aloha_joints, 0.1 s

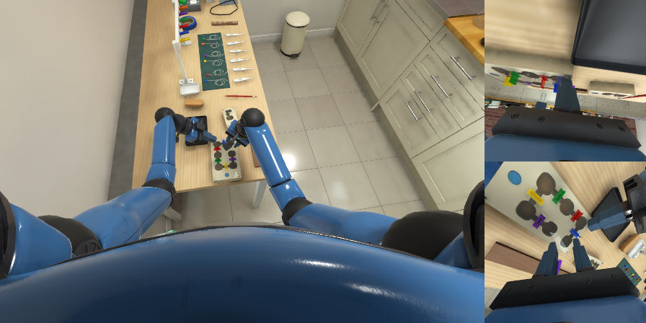R joints -24 14 93 12 -88 55, 529 33 93, 21 32 -92, 45 81 38, 31. L joints 7 23 64 44 -92 -96, 569 124 48, 1 -70 -72, 100 2 0, 0. Torso joints 737. Camera 91 -1 821, 43 -1 -90, -1 -100 0
[0.130, 0.398, 1.125, 0.764, -1.612, -1.683, 0.00, -0.413, 0.251, 1.624, 0.213, -1.542, 0.958, 0.33, 0.737]

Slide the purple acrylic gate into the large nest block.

[0.129, 0.399, 1.120, 0.763, -1.609, -1.685, 0.00, -0.271, 0.388, 1.441, 0.399, -1.656, 1.094, 0.33, 0.737]
